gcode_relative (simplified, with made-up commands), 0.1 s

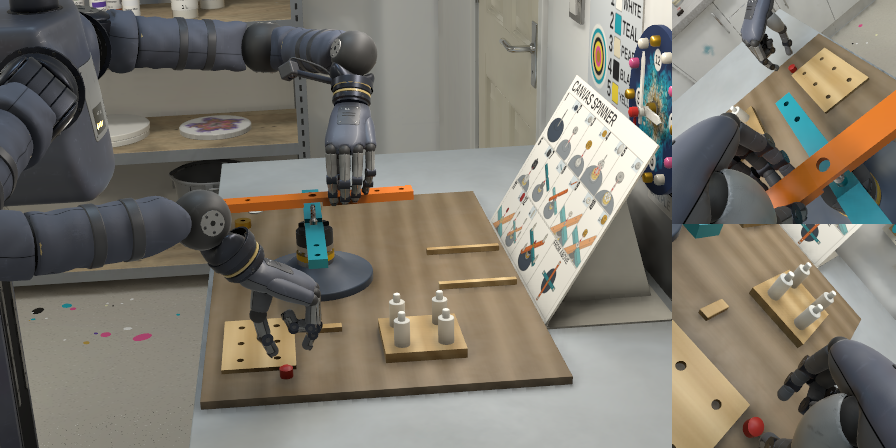R 398 -374 910, 0 0 -100, 96 27 0, 19, tips 15 23 124, 15 70 125, 6 44 75, -10 40 67, -22 39 59. L 484 -56 1004, -7 0 -100, 12 99 -1, 21, tips 16 -29 124, 20 -65 126, 3 -64 125, -12 -62 121, -28 -59 109. Base. Camera 408 -1687 1569, 4 93 -35, 100 -6 -4

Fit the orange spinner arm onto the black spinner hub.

T2 G91 G1 X-0.9 Y0.5 Z-8.7 A0.0 B0.0 C0.0 S6.3
